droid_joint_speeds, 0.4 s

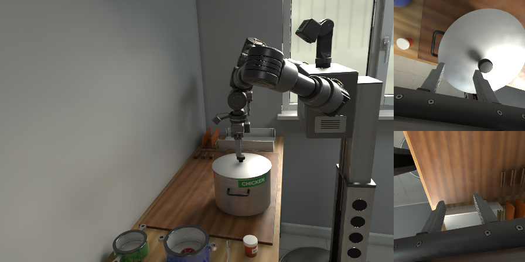R joints 123 26 -108 126 -70 22 -80, 420 -170 314, 0 0 -100, 100 0 0, 54. L joints 127 46 -118 134 -72 17 -6, 400 300 288, 0 -1 -100, 1 -100 1, 56. Torso joints 847. Base. Camera 298 1315 709, 24 -92 -31, -97 -23 -9

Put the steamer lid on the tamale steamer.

[0.00, 0.01, -0.01, 0.00, 0.00, -0.01, -0.01, 0.50, 0.30, 0.27, -0.29, -0.13, -0.11, 0.11, -0.48, 0.49, 0.001, 0.000, 0.000, 0.000]
